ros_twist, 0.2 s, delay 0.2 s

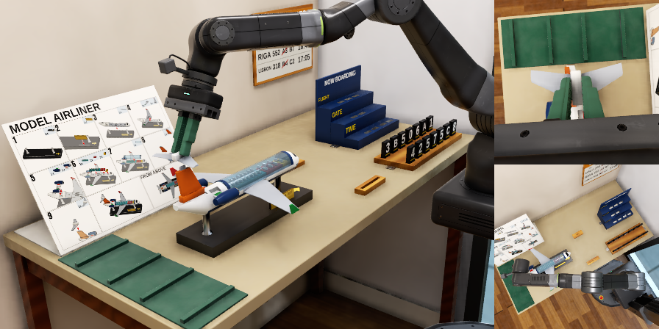R 467 659 225, -1 45 -89, 100 2 0, 12. Base. Camera -342 1382 596, 62 -70 -36, -76 -65 -4

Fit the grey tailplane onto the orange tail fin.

twist: {linear: {x: -0.013, y: 0.011, z: -0.018}, angular: {x: 0.03, y: -0.02, z: 0.00}}
gripper: {position: 0.000}
cmd_vel: {linear: {x: 0.000, y: 0.000}, angular: {z: 0.00}}
